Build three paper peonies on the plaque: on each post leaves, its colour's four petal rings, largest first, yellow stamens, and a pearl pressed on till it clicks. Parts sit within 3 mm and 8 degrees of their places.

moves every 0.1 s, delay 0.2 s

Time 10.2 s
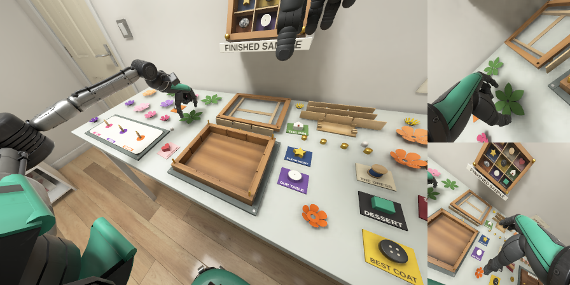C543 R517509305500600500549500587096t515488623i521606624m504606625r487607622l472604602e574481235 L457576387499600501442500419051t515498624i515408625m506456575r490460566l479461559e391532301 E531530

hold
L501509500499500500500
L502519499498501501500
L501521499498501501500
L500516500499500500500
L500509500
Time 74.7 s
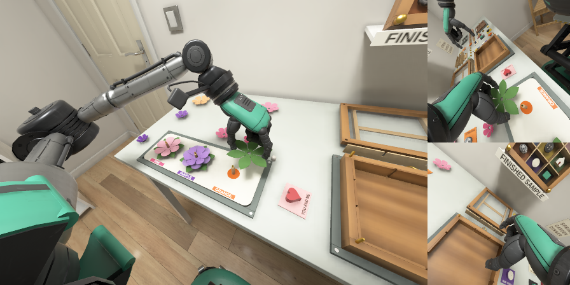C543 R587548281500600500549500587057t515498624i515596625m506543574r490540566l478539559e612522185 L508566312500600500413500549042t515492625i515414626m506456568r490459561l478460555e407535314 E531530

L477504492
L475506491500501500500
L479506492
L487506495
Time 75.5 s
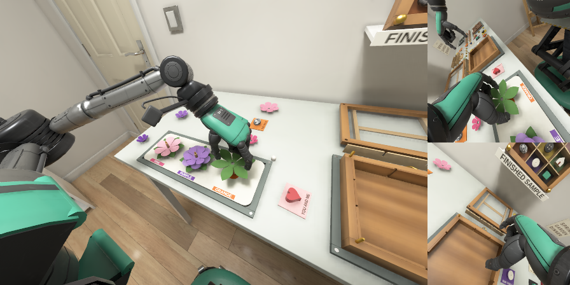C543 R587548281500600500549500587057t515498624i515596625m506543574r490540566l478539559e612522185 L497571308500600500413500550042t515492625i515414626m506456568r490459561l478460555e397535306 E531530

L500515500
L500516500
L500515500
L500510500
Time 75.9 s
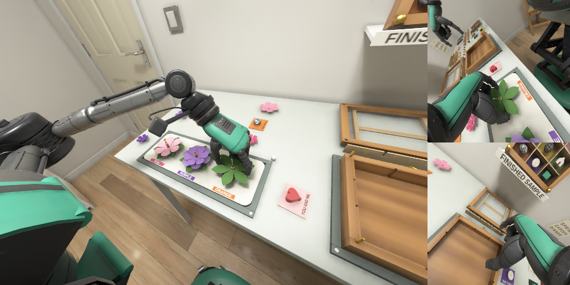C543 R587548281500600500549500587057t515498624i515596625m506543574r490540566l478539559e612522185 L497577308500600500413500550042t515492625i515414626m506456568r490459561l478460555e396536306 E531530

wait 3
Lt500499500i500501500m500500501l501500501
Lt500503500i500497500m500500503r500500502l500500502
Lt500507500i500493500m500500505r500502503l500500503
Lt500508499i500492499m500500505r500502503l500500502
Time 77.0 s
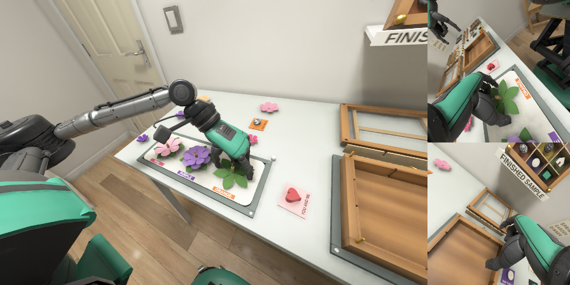C543 R587548281500600500549500587057t515498624i515596625m506543574r490540566l478539559e612522186 L497579308500600500413500550053t515500624i515406625m506457574r490460564l478460558e396537305 E531530

L504484507500496500500
L511488519500490500500e506496506
L517493529500484500500
L519495533500482500500
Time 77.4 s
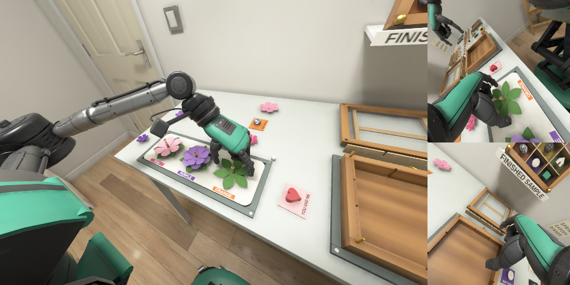C543 R587548281500600500549500587057t515498624i515596625m506543574r490540566l478539559e612522186 L498575310500600500411500546054t515500624i515406625m506456574r490460566l479461559e398536307 E531530

L519496533500482499500
L520495533500482499500
L520495533500481500500
L519495533501481500500
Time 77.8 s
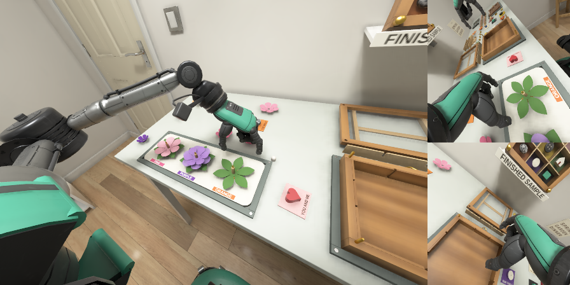C543 R587548282500600500549500587057t515498624i515596625m506543574r490540566l478539559e612523185 L506573324500600499402500522054t515501624i515406625m506456574r490460566l479461559e404537312 E531530

L519496533501481500500
L519496533501481499500e518496510
L520496534501481499500e520495510
L519496534500482500500e522496510
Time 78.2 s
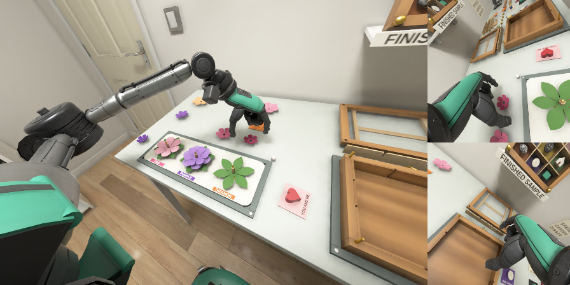C543 R587548282500600500549500587057t515498624i515596625m506543574r490540566l478539559e613523186 L514571338500600499400499495054t515501624i515406625m506456574r490460566l479461559e412536316 E531530

L520496533500482500500
L519498533501481500500
L519500533501481500500
L519501533501481500500
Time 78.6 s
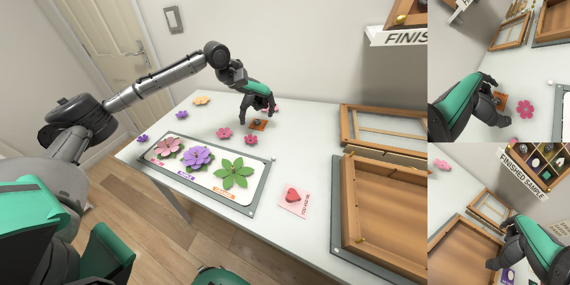C543 R587548282500600500549500587057t515498624i515596625m506543574r490540566l478539559e612522186 L521570351500600499404499471054t515501624i515406625m506456574r490460566l479461559e419535319 E531530

L520502533501481500500
L520505533501482500500
L520508533501482500500e531497504
L519510533501481500500e533497503
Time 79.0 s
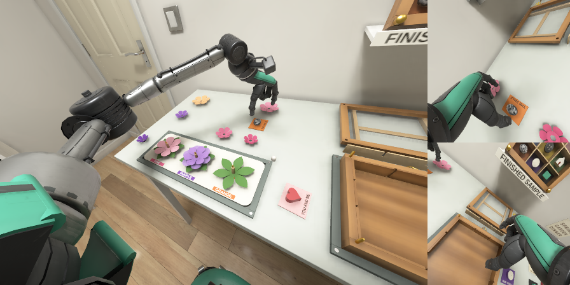C543 R587548281500600500549500587057t515498624i515596625m506543574r490540566l478539559e612522186 L531570367500600499418499443054t515501624i515406625m506456574r490460566l479461559e434534323 E531530

L517508530501483499500e533498502
L514508523500487500500
L509505516501491500500
L504504508501495500500
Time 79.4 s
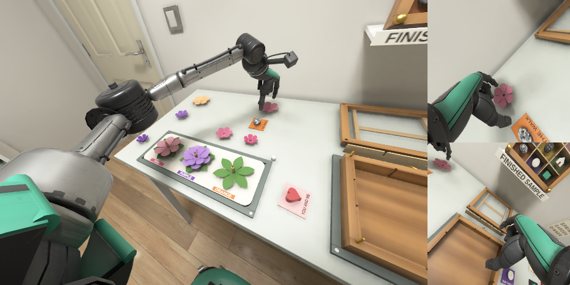C543 R587548281500600500549500587057t515498624i515596625m506543574r490540566l478539559e612522185 L538574380500600499434500425054t515501624i515406625m506456574r490460566l479461559e447533324 E531530

L502502503
hold
L500500500
hold
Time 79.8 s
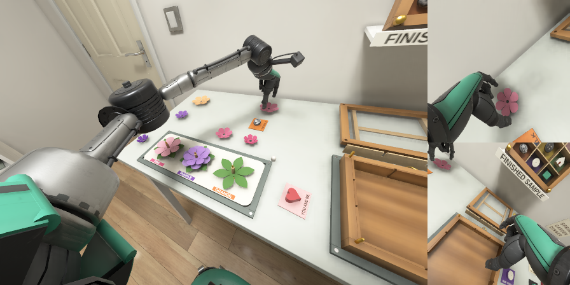C543 R587548282500600500549500587057t515498624i515596625m506543574r490540566l478539559e612523185 L540575384500600500439500421054t515501624i515406625m506456574r490460566l479461559e450534324 E531530

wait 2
L499507500t500497501i500503501
L499515499t500493501i500507501m500500498r500499499l500500499
L499517499t500496500i500504500m500500501r500499500l500501500
L500513500t500498500i500502500m501500500
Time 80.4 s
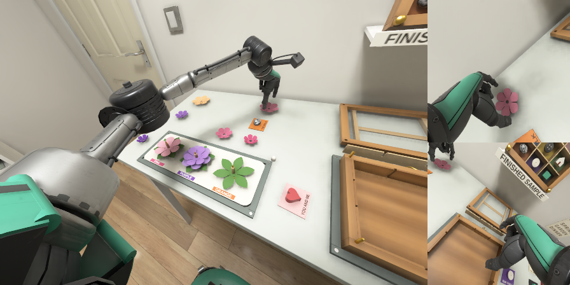C543 R587548282500600500549500587057t515498624i515596625m506543574r490540566l478539559e612523186 L540578384500600500439500421052t515499624i515407625m506456574r490460566l479461559e450535324 E531530

L500507499t500497500i500503500m500500498r499500498l500500499
L500502499t501500500i500501500m500500501r500500501l500500501
Li500499500m500500501r500500501l500500501
Lt500501500i500498500l500500501
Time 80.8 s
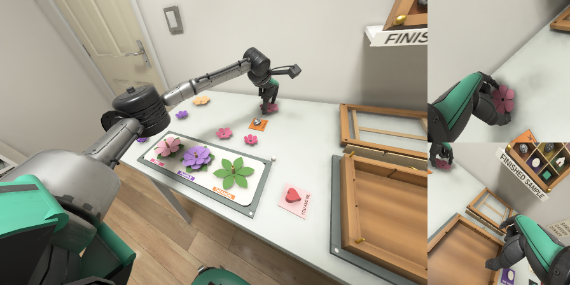C543 R587548282500600500549500587057t515498624i515596625m506543574r490540566l478539559e612523185 L540582383500600500439500421045t515495625i515412626m506456573r490460565l479461559e450537324 E531530

Lt500498500i500502500
Lt499493500i500509500
Lt500489500i500511500
Lt500490500i500511500
Lt500502500i500500499
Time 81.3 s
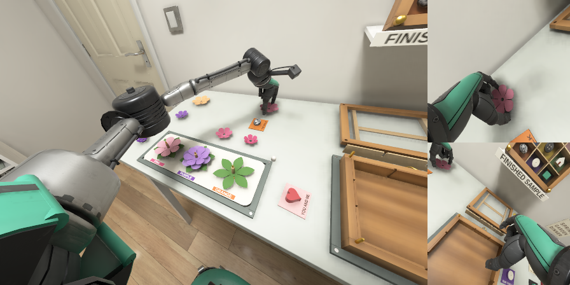C543 R587548282500600500549500587057t515498624i515596625m506543574r490540566l478539559e612523185 L540582383500600500439500421040t515491625i515416626m507456574r490460566l479461560e450537324 E531530

Lt500501500i500502500m500500499r500500499l500500499
L499498500t500499500m500500497r500500498l500499498
L493490497500501500500i500503500r500500497
L485481494500502500500m500500497l500500498
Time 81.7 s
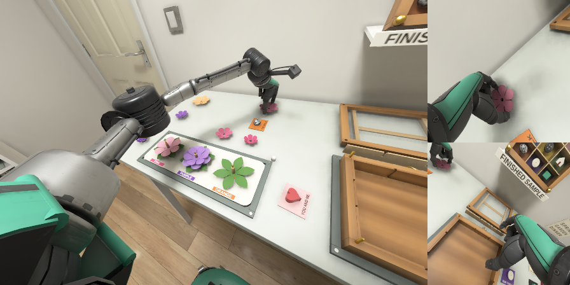C543 R587548282500600500549500587057t515498624i515596625m506543574r490540566l478539559e612523185 L540582383500600500439500421038t515491625i515419625m507456574r490460566l479461559e450537324 E531530

L471478488500504500500t500497500
L458481483500505500500e453493498
L450485480500505500500e445494493
L448489479499506500500e444496488
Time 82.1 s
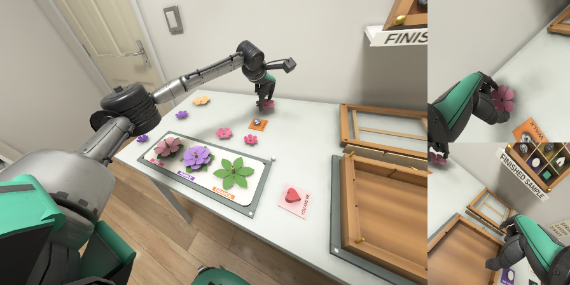C543 R587548282500600500549500587057t515498624i515596625m506543574r490540566l478539559e612523185 L531575380500600500436500423037t515490625i515420625m507456570r490460563l478461557e436534323 E531530

L448491479499506501500
L449492479499506501500
L449492479499506500500
L448493479499506500500
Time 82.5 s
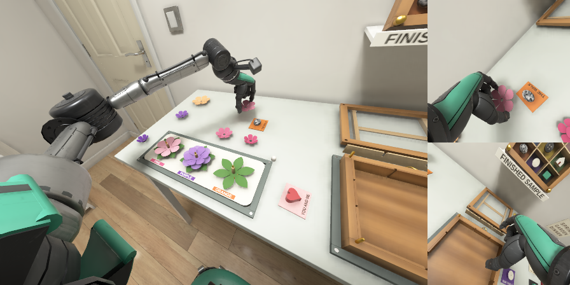C543 R587548282500600500549500587057t515498624i515596625m506543574r490540566l478539559e613523185 L510570371500600501430501429036t515490625i515420625m507456570r490460563l478461557e413533317 E531530

L448493479499506500500
L449494479499506501500
L449495479499506501500
L448495479499506500500
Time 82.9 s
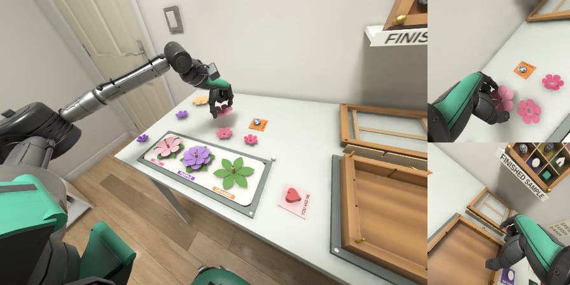C543 R587548282500600500549500587057t515498624i515596625m506543574r490540566l478539559e613523185 L488567362501600500424501435036t515490625i515420625m507456570r490460563l478461557e394532304 E531530

L448497479499506500500
L448497479500506500500
L449498479500506500500e476499454
L452499480499506500500
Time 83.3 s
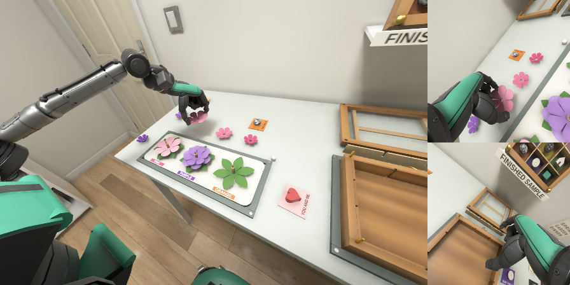C543 R587548282500600500549500587057t515498624i515596625m506543574r490540566l478539559e613523185 L466565353500600500419501441036t515490625i515420625m507456570r490460563l478461557e380530285 E531530

L462500485499505500500
L473501490499503501500
L485500494499502501500
L493500497
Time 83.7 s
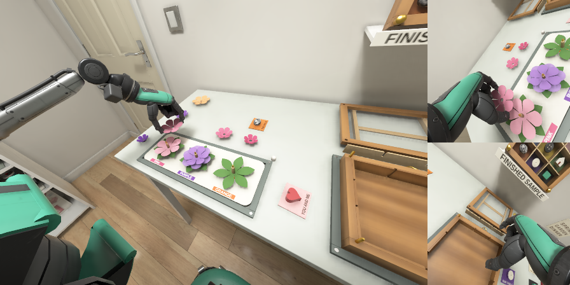C543 R587548282500600500549500587057t515498624i515596625m506543574r490540566l478539559e613523186 L449565346501600501415501447036t515490625i515420625m507456570r490460563l478461557e374530270 E531530

hold
L499500500
hold
hold
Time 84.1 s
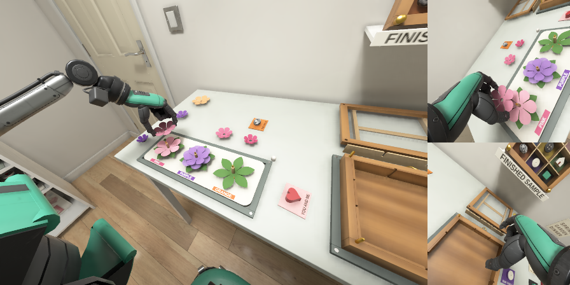C543 R587548282500600500549500587057t515498624i515596625m506543574r490540566l478539559e612522186 L445565344500600500414500448036t515490625i515420625m507456570r490460563l478461557e373530268 E531530

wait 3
L499502493499500500500
L498505486498501500500
L498506484498501501500
L499507486498501501500
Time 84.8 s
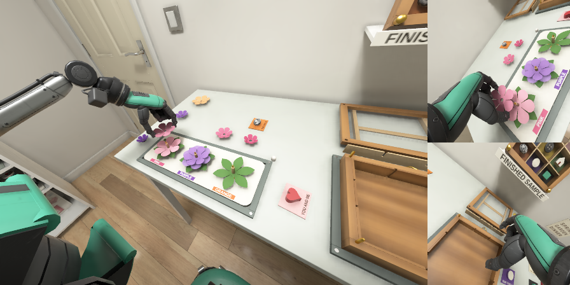C543 R587548281500600500549500587057t515498624i515596625m506543574r490540566l478539559e612522185 L445566342500600498414499449036t515489625i515420625m507456570r490460563l478461557e373530266 E531530

L500508491
L499509496
L500509498
L500510500t500497500i501503500r500500499
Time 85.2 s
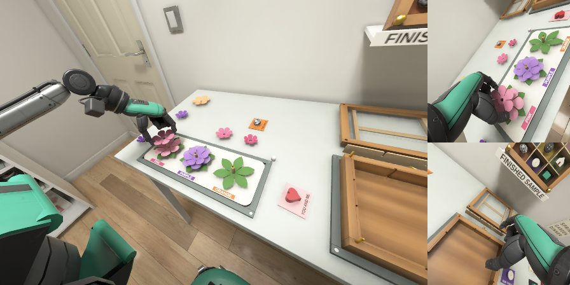C543 R587548282500600500549500587057t515498624i515596625m506543574r490540566l478539559e612523186 L445570338499600497414497450036t515489625i515420625m507456570r490460563l478461557e372530263 E531530

L500512500
L499512500
L500508500
hold
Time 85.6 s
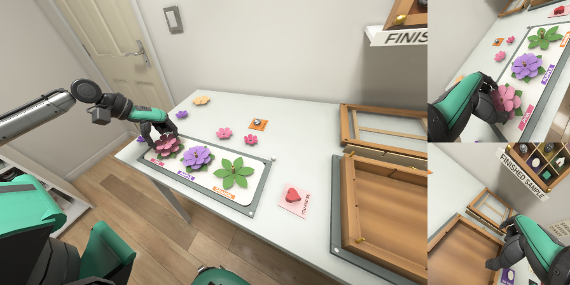C543 R587548282500600500549500587057t515498624i515596625m506543574r490540566l478539559e612522186 L445574337499600497414497450035t515489625i515421625m507456570r490460562l478461557e372530262 E531530

hold
hold
Lt500499500i500501500
L500499500t500499500i500499500
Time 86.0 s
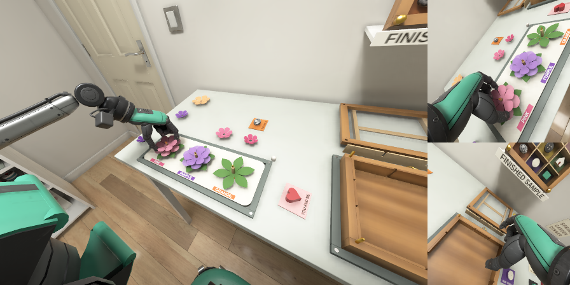C543 R587548282500600500549500587057t515498624i515596625m506543574r490540566l478539559e612523186 L445575337499600497414497450035t515489625i515421625m507456570r490460562l478461557e372530262 E531530

Lt500501500
Lt500502500i500498500
Lt500503500i500498500
Lt500503500i500497500
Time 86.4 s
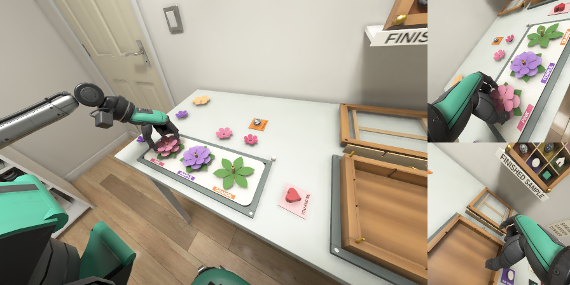C543 R587548282500600500549500587057t515498624i515596625m506543574r490540566l478539559e612523186 L445575337499600497414497450037t515490625i515419625m507456570r490460562l478461557e372530262 E531530

Lt500509500i500490500m500500502r500500501l500500501
Lt500509500i500488500m500500503r500500502l500500502
Li500491500
Lr500500502l501500502
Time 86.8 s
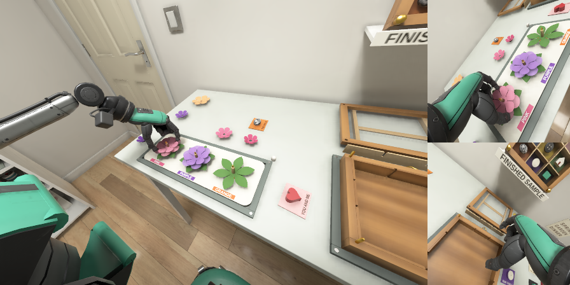C543 R587548282500600500549500587057t515498624i515596625m506543574r490540566l478539559e612523186 L445575337499600497414497450049t515498625i515410626m507457572r491460563l478461558e372530263 E531530

L500495503500499500500m500500501r500500502
L502487509500496500500
L506485521500492500500
L510489536500487500500
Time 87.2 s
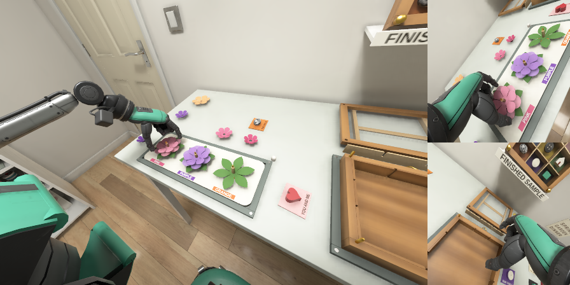C543 R587548282500600500549500587057t515498624i515596625m506543574r490540566l478539559e613523186 L445573339499600497415497447054t515501625i515406625m507457574r491460566l479461560e373530264 E531530

L512494547501483500500
L513497550501481501500
L513497550501481501500
L514498549502481500500
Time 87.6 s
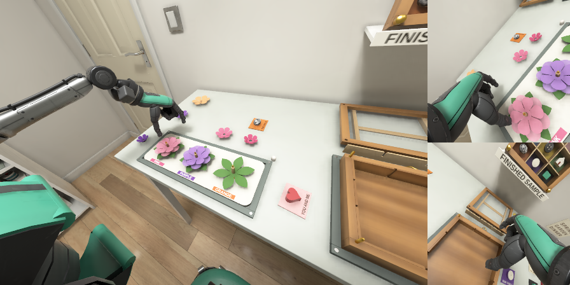C543 R587548281500600500549500587057t515498624i515596625m506543574r490540566l478539559e612522185 L450570357499600496429497430054t515501625i515406625m507457574r491460566l479461560e377529279 E531530

L514499549502481500500
L513501550501481500500
L513502550501481500500
L513504550502480501500e532504534
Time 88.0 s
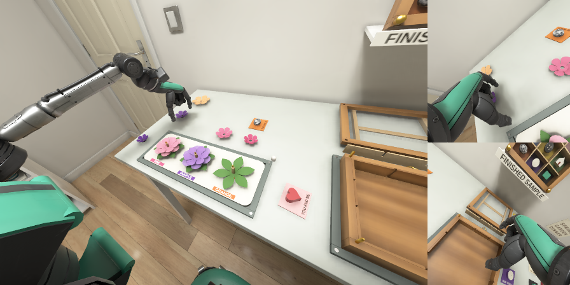C543 R587548282500600500549500587057t515498624i515596625m506543574r490540566l478539559e613522186 L455569378500600497451498413054t515501625i515406625m507457574r491460566l479461560e387532296 E531530

L513505550502480501500e535502532
L513505550502481500500e539499532
L513508549501482500500e543502530
L513508549502482501500e547503527
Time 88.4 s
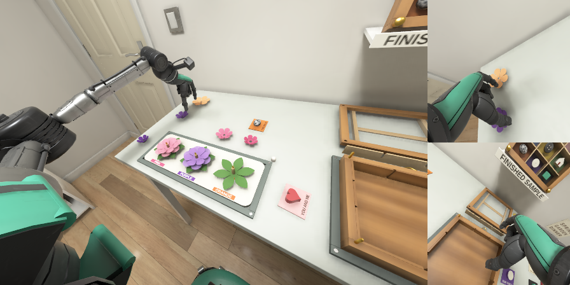C543 R587548282500600500549500587057t515498624i515596625m506543574r490540566l478539559e613523186 L461572400501600498477498403054t515501625i515406625m507457574r491460566l479461560e402534311 E531530

L511508542502484501500e546500523
L508506531502488500500
L505503519501492500500
L502502510
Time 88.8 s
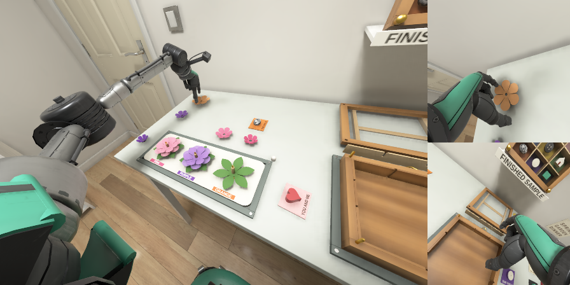C543 R587548281500600500549500587057t515498624i515596625m506543574r490540566l478539559e612522185 L466575417501600499499499400054t515501625i515406625m507456574r491460566l479461560e420534320 E531530

L500500504501498501500
hold
hold
L500500500
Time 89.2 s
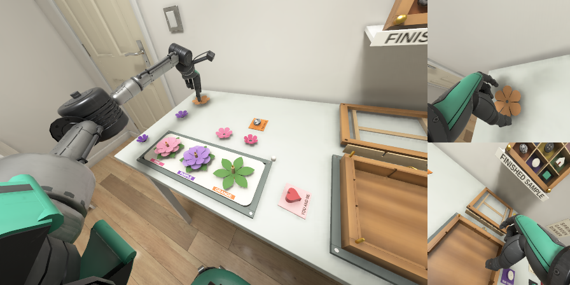C543 R587548282500600500549500587057t515498624i515596625m506543574r490540566l478539559e612522185 L466575419500600500503500400054t515501625i515406625m507457574r491460566l479461560e424534321 E531530

hold
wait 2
L499508499501501500500
L499516499
L500518499
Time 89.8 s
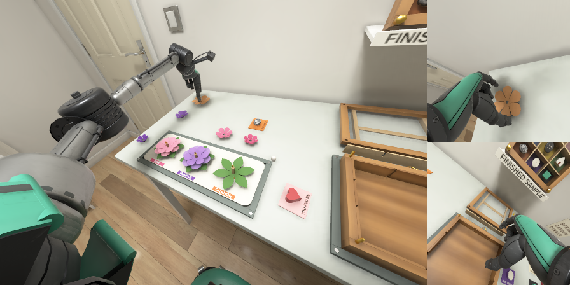C543 R587548282500600500549500587057t515498624i515596625m506543574r490540566l478539559e612522186 L466576420500600501502501400054t515501625i515406625m507457574r491460566l479461560e424534321 E531530

L501513500
L500507500
hold
L500500500501500499500
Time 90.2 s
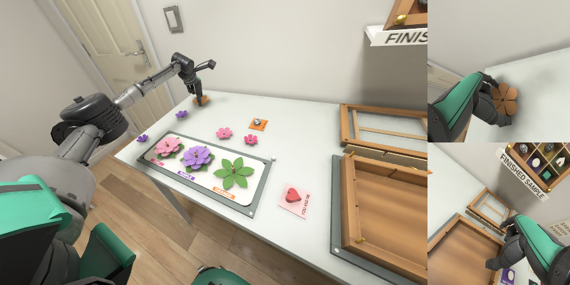C543 R587548281500600500549500587057t515498624i515596625m506543574r490540566l478539559e612522185 L466583419500600501502501400054t515501625i515406625m507457574r491460566l479461560e423537321 E531530

hold
L500499500500500500500
L500499499
hold
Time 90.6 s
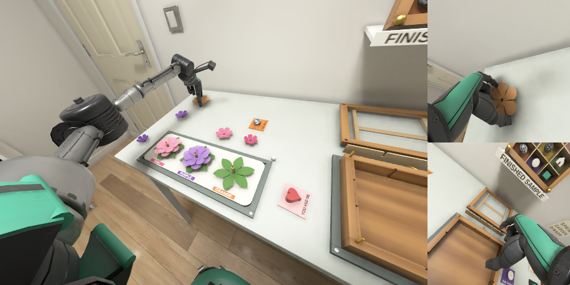C543 R587548282500600500549500587057t515498624i515596625m506543574r490540566l478539559e613522185 L466583420500600501502501400054t515501625i515406625m507457574r491460566l479461560e423537321 E531530

hold
Li500503500
Lt501494500i500508500
L499500501t501490500i500512500
Lt500490500i499511500
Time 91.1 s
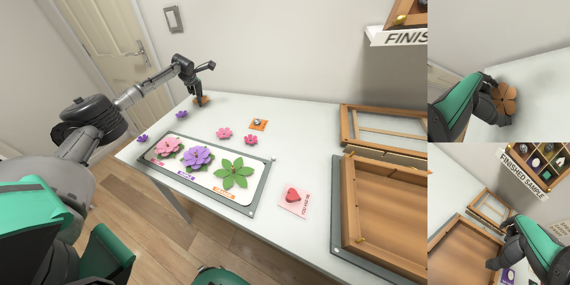C543 R587548282500600500549500587057t515498624i515596625m506543574r490540566l478539559e612522185 L466583419500600501502501400051t515500625i515410625m507456574r491460566l479461560e423537321 E531530

Lt500498500i499500500
Lt499500500i501502500m500500499r500500499l500500499
L501498499500501500500i501502500m500500498r500500498l500500498
L503490492500503500500t500499500i501504500m500500497r500500497
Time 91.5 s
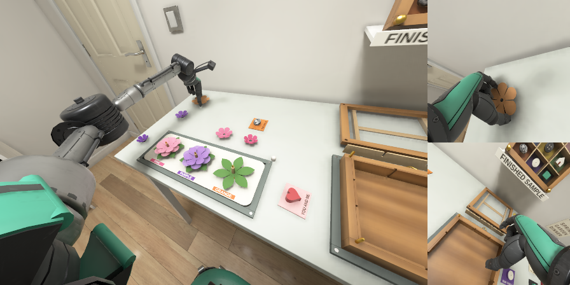C543 R587548282500600500549500587057t515498624i515596625m506543574r490540566l478539559e612522186 L466583420500600501502501400045t515495625i515414625m507456574r491460566l479461560e423537321 E531530

L505483483500507500500t501498500l500499498
L509482471500512500500
L513485460500517500500
L515488456500519500500t500497500m500500499r499499499l500500499
